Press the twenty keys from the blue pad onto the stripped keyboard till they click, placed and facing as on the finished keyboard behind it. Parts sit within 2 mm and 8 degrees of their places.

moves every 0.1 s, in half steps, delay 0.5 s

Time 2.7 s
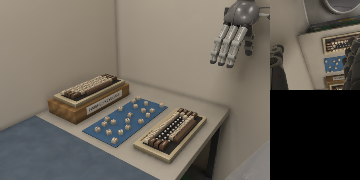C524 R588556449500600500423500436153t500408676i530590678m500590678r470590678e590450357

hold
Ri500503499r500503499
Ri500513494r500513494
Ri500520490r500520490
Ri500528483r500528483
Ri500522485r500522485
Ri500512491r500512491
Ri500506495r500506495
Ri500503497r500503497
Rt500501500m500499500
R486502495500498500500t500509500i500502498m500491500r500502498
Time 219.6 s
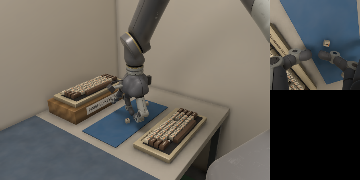C524 R497613443498600505458495590014t500480658i530622660m500518660r470623659e535470381

R500510500
R503520500
R503518500
R500510500
R500504500
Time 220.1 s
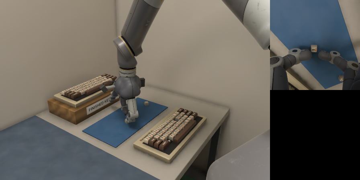C524 R493616448498600506467494594015t500480658i530624657m500518660r470623659e529477384

hold
hold
hold
Rt500505500m500495500r500502498
hold
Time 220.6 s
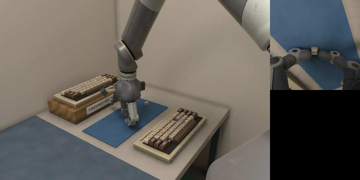C524 R493620448498600506466494594015t500480658i530624657m500518660r470623659e529479386

Rm500495500
Rt500499500m500499500
Rt500500499i500498502m500497498r500501499
Ri500495504r500499501
R500498500t500502499m500497498r500498502
R500494500i500496504m500497499r500498502
R500490500i500494505r500498502
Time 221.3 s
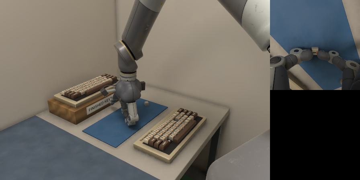C524 R493620448497600506466493594009t500483658i530624657m500515661r470622660e529479386

R500486500i500494505
R500484500i500497502
R500482500
R504472498499508499500
R511456497499520499500i500497502r500499500
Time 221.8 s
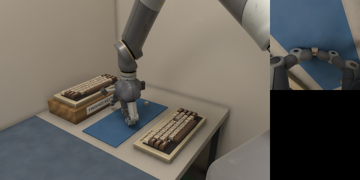C524 R493619448497600506466493594009t500483658i530619662m500514660r470619662e529479386

R524456495500538500500
R538474492500560500500r500498501
R548492491501576499500r500495503
R549500489501584499500
R553500488500588500500
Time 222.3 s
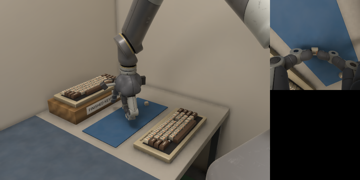C524 R494613448498600506471494595009t500483658i530615665m500514660r470618663e530476383

R556500488500590500500e493494485
R555500489500588500500
R555500489500588497500
R553500488500588497500
R554500490500588500500
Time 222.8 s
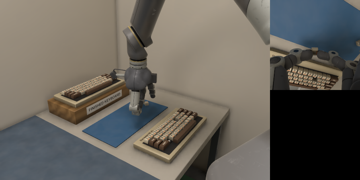C524 R505608445502600506536493593009t500483658i530612667m500514660r470612666e528470376

R556500490500588500500
R555500489499588499500
R552502489500586497500
R549500492501580499500
R542504491500566500500
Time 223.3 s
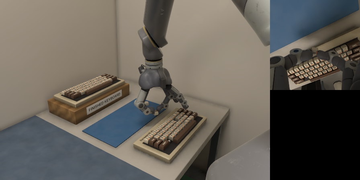C524 R521608442506600503594493533009t500483658i530612667m500514660r470612666e525469372

R531510494499546499500
R517512497499526499500
hold
hold
hold
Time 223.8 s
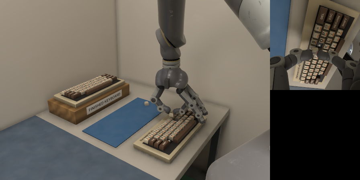C524 R535608439506600497589493454009t500483658i530612667m500514660r470612666e522470370

R499512501
R499524501
R500522500
R500512500
R500504500
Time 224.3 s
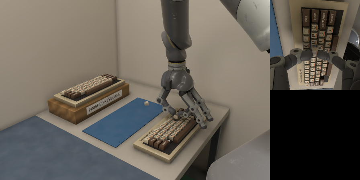C524 R538610439506600495580493440009t500483658i530612667m500514660r470612666e521472372

hold
hold
Rt500501500m500498499
Rt500500501m500499500
R501500499t500498500m500501500
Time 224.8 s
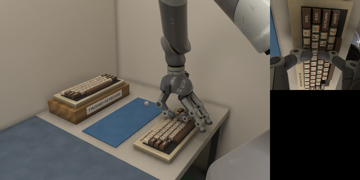C524 R538614439506600496580492440009t500483658i530612667m500515661r470612666e520475374

R501494499501502501500
R501492499m500502500
R501494499501500501500t500499500i500505497r500505497
Rt500501500i500509494r500508494
Rt500501500i500509493r500509493
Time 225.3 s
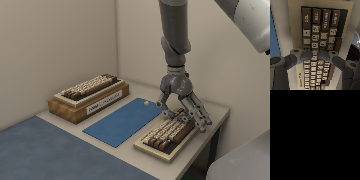C524 R538614439506600496580493440008t500483658i530612667m500514661r470612666e520475374

Ri500506495m500500499r500508494
Rt500505500i500506495m500494499r500506495
hold
Rm500495500r500501499
Rt500504500m500495500
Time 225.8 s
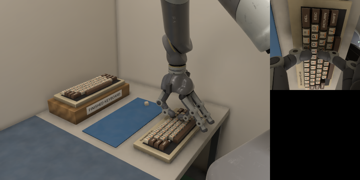C524 R538613439505600497580494440012t500481658i530619662m500516661r470617663e521473373

Rm500495500
Rt500504500
R500506500t500499500m500499500
R500516500t500500499i500500499m500498499r500498502
R500524500r500497503
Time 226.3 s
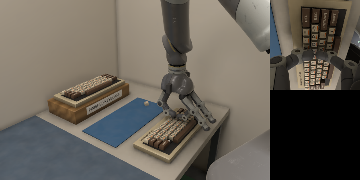C524 R538613439505600497580494440002t500486658i530623659m500511660r470625657e521473373

R501532499i500499500r500497503
R501536499i500502498
Rt500500503r500499500
hold
hold
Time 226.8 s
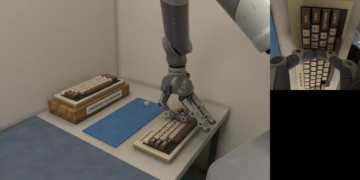C524 R538614439505600497580494440000t500488657i530622660m500508659r470624657e520474374

R501496499t500499504i500503497m500499503
R499466501497498497500t500496504m500503503r500503497
R488458521499488499500t500493502i500507494m500508501r500503497
R474468544500476500500t500492501m500509500
R459488574500464500500r500505496
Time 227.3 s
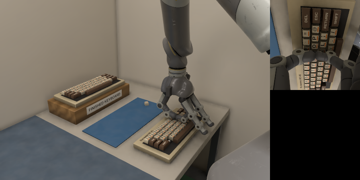C524 R538615439504600498580495440000t500489654i530618663m500509657r470618663e521475375

R448498594500452500500t500497500i500505496
R444500602500448500500
R443504603500446500500r500505496
R443520603500446500500r500505496
R445536600501450501500r500505496
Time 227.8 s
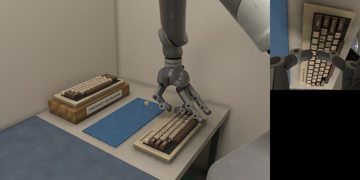C524 R534608446505600498587494451011t500482658i530621660m500516660r470615665e521473373

R456540580501460501500r500504496
R469532556503470503500r500503497
R484516529503484503500
R496504510
hold
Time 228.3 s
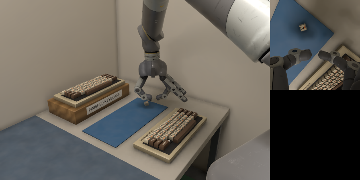C524 R519611474507600499600493499015t500480658i530625657m500518660r470621661e521489388

hold
R500510497
R501520499
R501518499
R500512500
